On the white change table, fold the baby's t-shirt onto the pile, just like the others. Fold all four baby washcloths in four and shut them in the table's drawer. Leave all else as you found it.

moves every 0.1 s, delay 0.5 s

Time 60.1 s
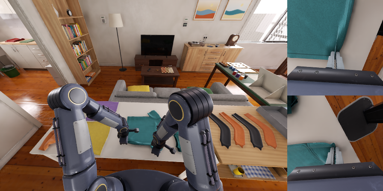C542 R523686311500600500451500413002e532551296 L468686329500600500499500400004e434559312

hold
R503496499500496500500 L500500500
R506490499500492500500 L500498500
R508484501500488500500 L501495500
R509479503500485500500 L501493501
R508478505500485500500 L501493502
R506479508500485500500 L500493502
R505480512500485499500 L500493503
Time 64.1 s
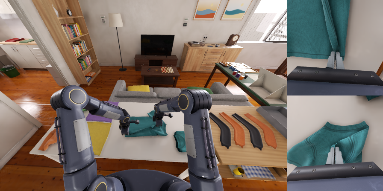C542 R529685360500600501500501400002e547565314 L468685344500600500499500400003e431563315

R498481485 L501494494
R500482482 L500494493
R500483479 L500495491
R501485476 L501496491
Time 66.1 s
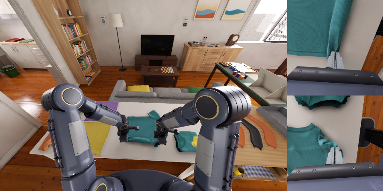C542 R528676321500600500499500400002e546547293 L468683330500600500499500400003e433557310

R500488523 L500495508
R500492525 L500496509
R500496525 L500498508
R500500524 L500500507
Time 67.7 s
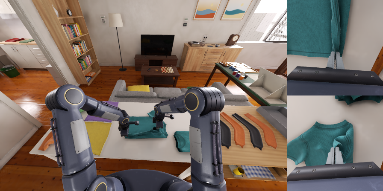C542 R528680353500600499499499400002e548559309 L468684340500600500499500400003e431561313

hold
hold
hold
R500499499500500500526 L500500500500500500525
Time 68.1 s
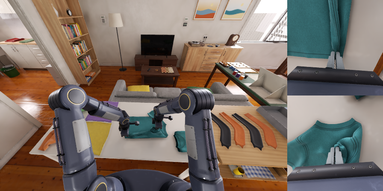C542 R528684354500600500499500400002e547563311 L468685340500600500499500400003e431562314

hold
L501499499
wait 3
R500500500 L500500500
R500500501 L500500501
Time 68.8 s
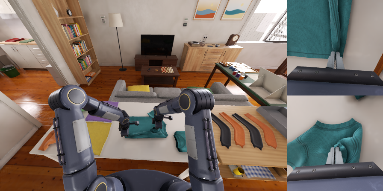C542 R528684354500600500499500400007e547562311 L468685341500600500499500400004e431562314

R500499503 L500499503
R501499507 L500499507
R501500507 L500499507
hold
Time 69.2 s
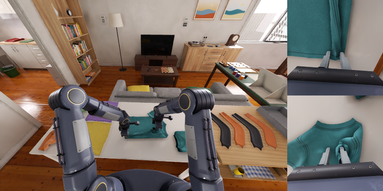C542 R528684354500600500499500400028e547563312 L468685341500600500499500400028e431562314

hold
hold
hold
R499499503 L500499501
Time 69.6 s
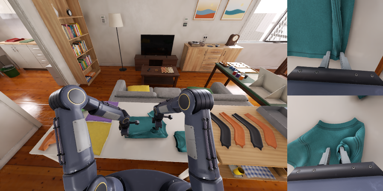C542 R528684357500600500499500400028e547564313 L468685343500600500499500400028e431563315

R497499506 L500499502
R495499510 L500498504
R495499512 L500498506
R494499514 L500499508
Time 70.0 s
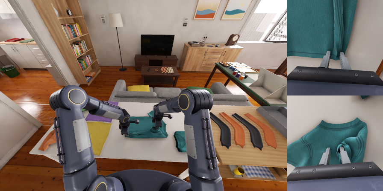C542 R528684357500600500499500400028e547564313 L468685343500600500499500400028e431563315

R494499513 L500499509
R493498514 L500499511
R493498514 L501499512
R495498512 L501499512
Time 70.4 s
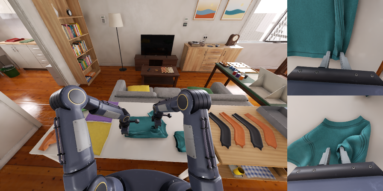C542 R526684361500600500500500400028e546566314 L468684345500600500499500400028e431563315

R496497509 L501498512
R497493508 L500496511
R498489507 L500494511
R498486506 L500491510
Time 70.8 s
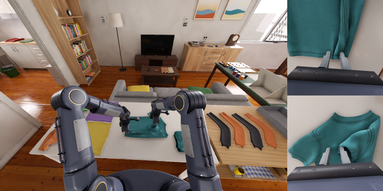C542 R523684367500600499499499400028e544570317 L468684350500600500499500400028e430565317

R498483505 L500489510
R499484502 L500490508
R500487501 L500492505
R501493500 L500495503
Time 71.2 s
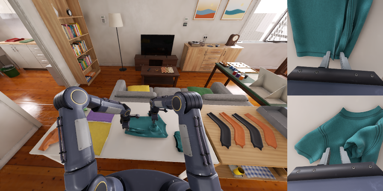C542 R522681372500600499499499400028e543571317 L468683356500600500499500400028e430567318

hold
hold
hold
R500498504501497500500 L501498504
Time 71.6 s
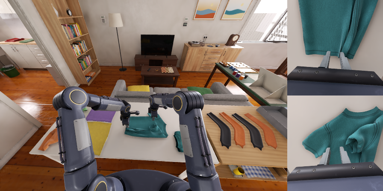C542 R521675374500600500499500400028e543568316 L468679360500600500499500400028e429566317

R500496511501493500500 L501497511
R500495516500490500500 L501497517
R501495520500488500500 L501497519
R501496521500487500500 L501497520
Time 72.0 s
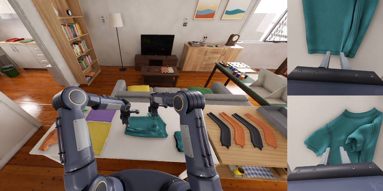C542 R521674374500600500499500400028e544568316 L468678360500600500499500400028e429566317

R500498520500487501500 L500498519
R500499519500487501500 L500499518
R500501519500487500500 L500501517
R500507518501487500500 L500504516
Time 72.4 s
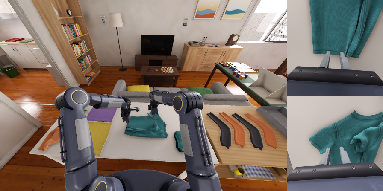C542 R521672383500600500516500401028e544572318 L468677368500600500499500400028e430569319

R500512517501487500500 L500508514
R500513514500489500500 L500509511
R500510509500492500500 L500507507
R500506503 L500504503
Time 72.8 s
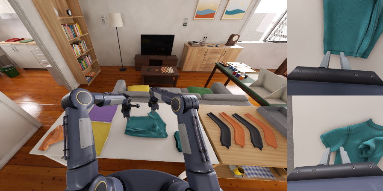C542 R521672390500600500533500406028e544580323 L468677376500600500499500400028e431573323

R501502500
hold
hold
R500501498500499500500 L501500499
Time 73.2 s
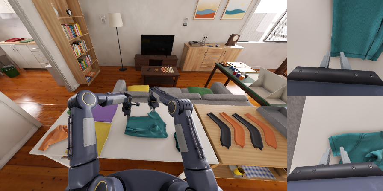C542 R521678397500600500549500413028e543590327 L468681381500600500499500400028e433578326

R500504498500499500497 L500502499500500500496
R499507497500499500500 L500504499
R499509496 L500505499500500500494
R499510496501498500500 L500505499
R500510497501498500497 L499505499
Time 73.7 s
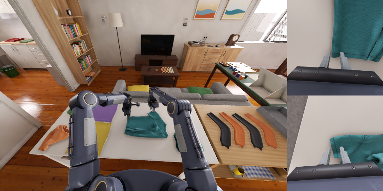C542 R521678397500600500549500413028e543591327 L468681381500600500499500400028e433579326

R500508497500499500500 L500504499
R500506497500499500500 L500503499500500500497
hold
L500500499
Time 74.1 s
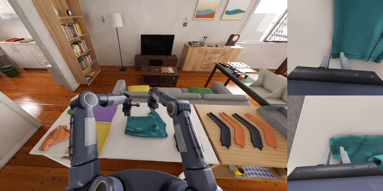C542 R520682396500600500551500414025e543592328 L468684381500600500499500400024e433580327

R500499499
hold
hold
R500500499 L500500499
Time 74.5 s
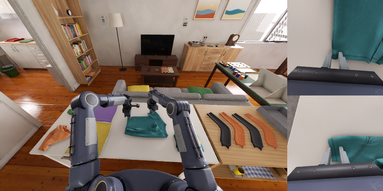C542 R520686395500600500553500415024e543593328 L467686381500600499499499400019e433581327

R500502499 L500502499
R500503499 L500503499
R501503499 L501502499
L500503499
R500503499500500500494 L500503499500500500497
hold
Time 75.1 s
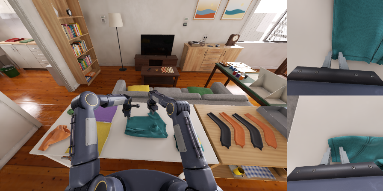C542 R520686396500600500553500415024e543593328 L467686381500600500499500400019e433581328

R501502498500500500494
hold
L500502499
hold
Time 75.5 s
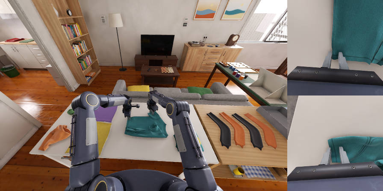C542 R520686396500600501553501415024e543594329 L467686382500600500499500400019e433582328

R501503498499500500494 L500502499501500500496
R501502498
R502502496500500500491 L500502498500500500494
R503502495 L500502496500500500494
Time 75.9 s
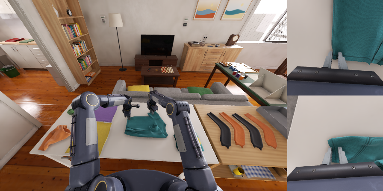C542 R520686396500600501553501415018e543593328 L467686382500600499499499400017e433582328

R502503495500500500495 L500502496
R503502494499500500495 L500502494
R503503494 L501502493
R503503495
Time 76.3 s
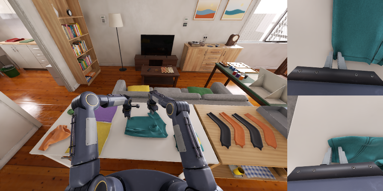C542 R520686395500600501553501415009e543593328 L467686381500600500499500400005e433581328

L500502497
hold
hold
hold
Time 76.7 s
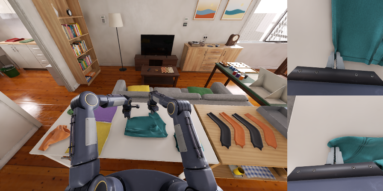C542 R521686394499600500553501415003e544591328 L467686380500600500499500400005e433580327

R501497497500501499500 L500500497
R501490495500503499500 L500498496
R501483494500504500500 L500495496
R501478492499506500500 L500492496
R501477489499508500500 L501491495
R500479487500511500500 L501492494
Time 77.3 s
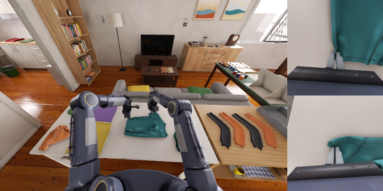C542 R521686393500600500552500415003e544590327 L467686380500600500499500400005e433580327

R500481484500512500500 L501493494
R501482482500513499500 L500494494
R500484480500513500500 L500494493
R500487479500513500500 L500495492
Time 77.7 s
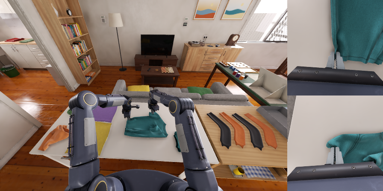C542 R521678390500600500544500410003e544583324 L467684378500600500500500400005e432578326

R501490478500513500500 L501496492
R501493477499513500500 L501497492
R501495476499513500500 L500497492
R500497475500513500500 L500498491
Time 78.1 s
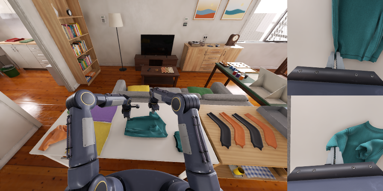C542 R521671384501600500528500404003e545573319 L467682376500600500500500400005e431575324

R500498476500513500500 L500499492
R501500476500513500500 L501499492
R501503476500513500500 L501500492
R500506477499514500500 L500502493
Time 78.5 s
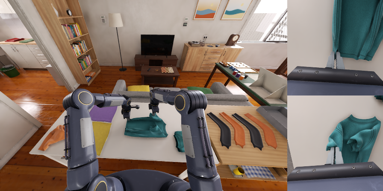C542 R521667373500600499506499400003e544564312 L467680372500600500499500400005e431573322

R501510479499514500500 L500503493
R500513480500514500500 L500503494
R501516482500515500500 L500504495
R500517484500514500500 L500505495
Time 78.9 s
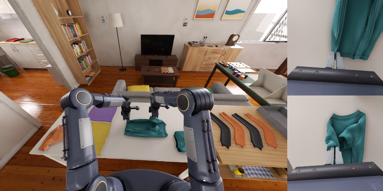C542 R521668363500600500486500401003e543558307 L468680369500600500499500400005e431571321

R501520488500511500500 L501506497
R500520492500508500500e495509508 L501506498
R501518495500506500500e497509509 L501505499
R501513497e497508507 L500504499
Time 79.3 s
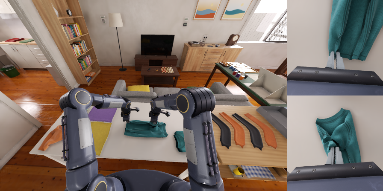C542 R521672356500600499467499405003e540557305 L467681367500600500499500400005e431571321

R500507498500501500500e498505504
Re499502502
hold
hold
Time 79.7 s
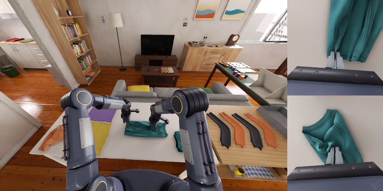C542 R522681351500600499453499412003e537560308 L467684366500600500499500400005e431572322

R501500499501500500519 L500500499500500500517
hold
hold
hold
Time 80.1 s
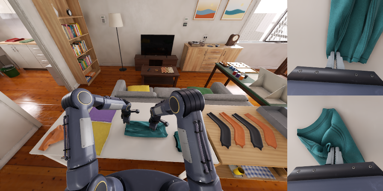C542 R521684351500600499451499413003e537561309 L467685366500600500499500400005e431572322

hold
hold
hold
hold
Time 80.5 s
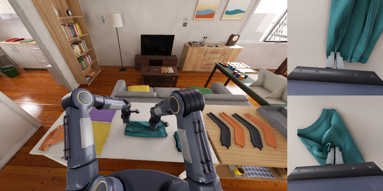C542 R522684351500600500451500413022e537561309 L467685366500600500499500400022e431572322

R500499498 L501499498
R499499497 L501499497
R498499496 L500498496
R499499496
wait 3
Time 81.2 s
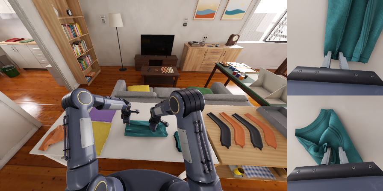C542 R521684351500600500451500413022e536561308 L467685366500600500499500400022e431572322

hold
R500489499 L501491499
R500478499 L501481499
R501474499500498500500 L501476498500499500500
R501474499500495500500 L500476499500498500500
R503479500500490500500 L499481499500497500500
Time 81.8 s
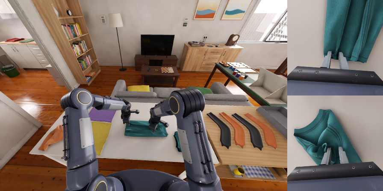C542 R521684350500600500451500413022e536560308 L467685365500600500499500400022e431572322

R505484500500486500503 L498485498500495500503
R508486501499484500500 L497487497500495500500
R510487501500484500504 L496487497500495500500
R514488502500484500500 L494488496500495500500
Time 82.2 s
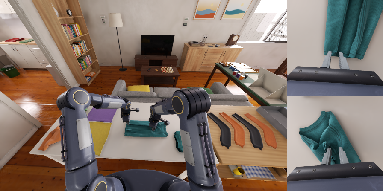C542 R521675350500600500453500412022e539555302 L467677365500600500500500400022e430567318

R516489502500484500500 L493489495500495501500
R518490503500484500500 L492490494500495501500
R521491504500484500500e522499499 L491490494500495500500
R524492504500484500500 L489492493500495500503
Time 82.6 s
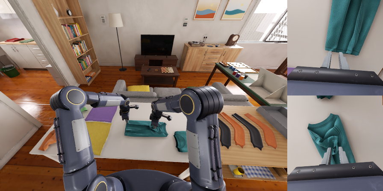C542 R524668350500600499473499404022e544552300 L466670365500600500507500400025e429563314

R526493505500484500503 L489493493500496500500
R528494505500484500500 L488494492500496500500
R531495505500484500504 L486495491500495500505
R534496506500484500500 L485496491500495500500
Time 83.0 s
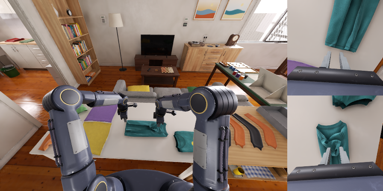C542 R531663352500600500498500400026e553550299 L463666363500600500515500401025e427560310

R534497507500485500500 L485496491500495500500
R530498506500487500500 L487497492500496500500
R522499504500491500500 L491499493500497500500
R513499502500495500500 L495500496
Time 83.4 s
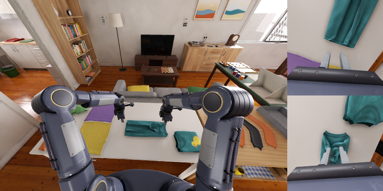C542 R543660354500600499522499402026e562551298 L457663360500600500522500402030e424557306

L498500498
hold
L500499499
hold
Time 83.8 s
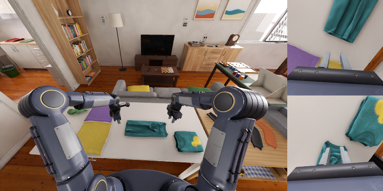C542 R557659358500600499543499410030e569552297 L451662357500600500529500404030e422555302

hold
R500500500501497500500 L507499495501497500500
R500500503501494500500 L514499491502493499500
R500500505500491500500 L522499488504490498500
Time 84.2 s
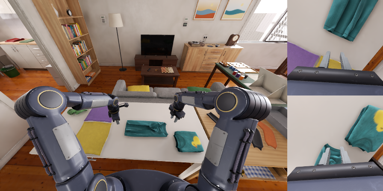C542 R558659358500600499545499411030e570552297 L450662356500600500529500404030e422555302

R500501506500489500500 L527499486505488498500
R500502506500488500500 L530499486505487497500
R499502505500488500497 L531499486505487497497
R498502505500489500500 L530499488505487498500
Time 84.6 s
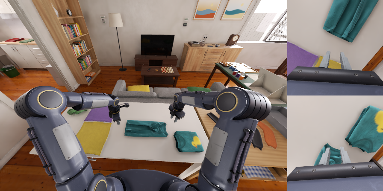C542 R558660359500600500549500413030e570552298 L453662355501600501534501406030e423554301

R498503505501488500500 L532499489505487497500
R498504505501488500500 L532500489505487497500
R497503505500489500500 L532500490504487497500
R497504504500488500500 L533499491505487497500
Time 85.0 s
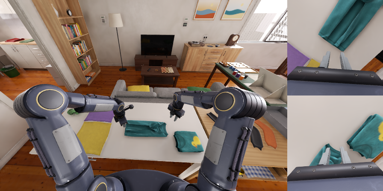C542 R558661362500600500565500424030e571555300 L468662348503599510553507416029e429550299

R497504503500488500500 L534499492505487498500
R497504503500488500500 L534499492505487498500e530498500
R496504502500488500497 L534499494505487497497e530499499
R496505502501488500500 L534500495505487497500
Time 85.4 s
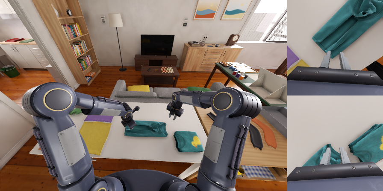C542 R557662364500600500577500437027e571557303 L482662344505598518569510429027e438547298

R496505501501488500500 L535499495505487497500
R496505500500488500500 L535499496505487497500
R495505500500488500500 L536499497505487497500
R494505500500490500500 L539501498503487497500
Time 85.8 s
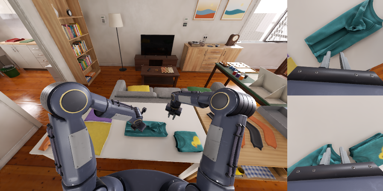C542 R555664366500600500587500450027e571559305 L495662342504597525581512442027e452545297

R493504500500491500500 L542504499502488496500
R491505500500491500500 L548508501501489495500
R489506499500491500500 L550511501501489495500
R489507499500491500500 L547514501501489495500
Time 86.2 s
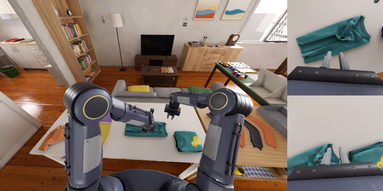C542 R553667367500600500595500469024e572561306 L513662340502594534592512462024e468546293

R490508499501491500500 L540517501501490496500
R493511499500492500500 L529521502501490496500
R495515499500493500500 L517523501502491496500
R497519499 L508523500501495497500
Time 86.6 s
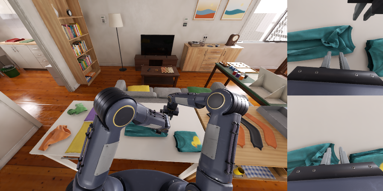C542 R549670367500600500598500482024e571563308 L534666341502594535598506480024e485552293

R499521498 L501521499
R500514499500500500500 L498514499
R499504499
L499499499
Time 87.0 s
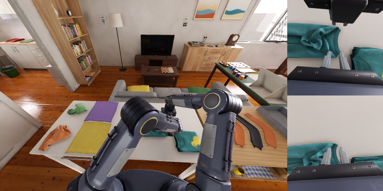C542 R547676367500600500600500494024e570566311 L545676342501593537600501494024e499562293

hold
hold
hold
R499498500
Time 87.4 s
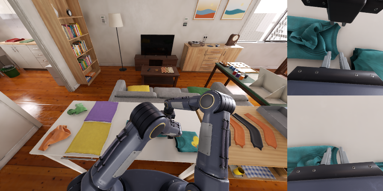C542 R547681367500600500600501494024e569569314 L545681342502593537600500494024e503565293

R498498500 L498499499
hold
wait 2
R498504498 L498503500
R497509498e502507505 L497507501
